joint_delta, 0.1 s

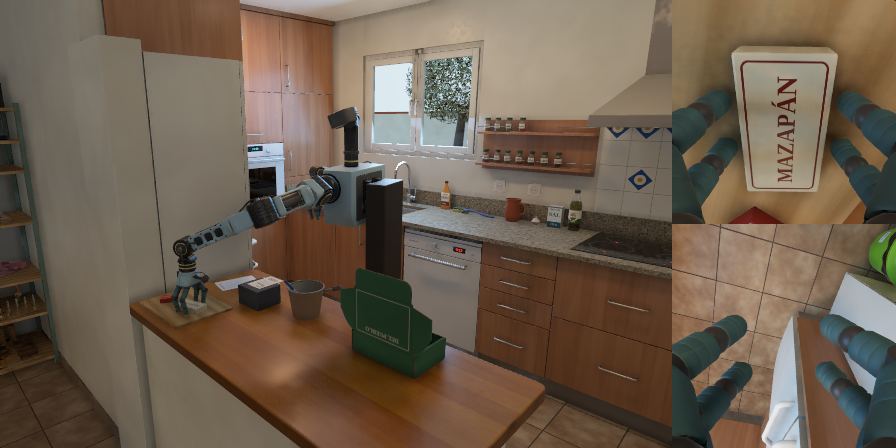R joints 84 68 -83 131 89 -93 -28, 368 -227 1136, 1 -2 -100, 0 100 -2, 46, tips 18 -31 131, 19 31 131, -19 31 131, -19 -31 131. L joints 37 83 -61 65 95 -66 -107, 371 628 968, 0 0 -100, -5 100 0, 67, tips 19 42 131, 19 -42 131, -19 -42 131, -19 42 131. Torso joints 863. Base. Camera -857 1674 1627, 49 -84 -23, -86 -51 -1

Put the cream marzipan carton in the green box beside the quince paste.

R500500500500500500500501t500500500i500499500m500500500r500500500 L500500500500500500500490t500495500i500505500m500504500r500495500 B500500500
